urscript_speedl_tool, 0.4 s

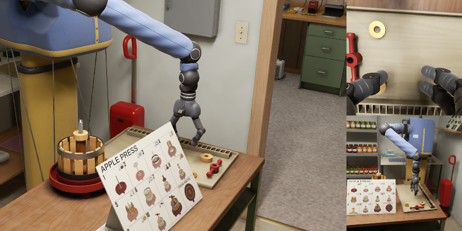R 86 836 1817, -1 100 1, -90 -1 43, 58, tips 0 -41 177, 15 39 178, -15 40 178. Camera 948, 2 37 93, 100 -5 0

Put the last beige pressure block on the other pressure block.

speedl(in_tool([-0.133, -0.155, 0.092, 0.01, 0.01, -0.32]), a=5)
rq_move(158)
set_thumb([0.000, 0.000, 0.000])
set_index([0.000, 0.000, 0.000])
set_middle([0.000, 0.000, 0.000])
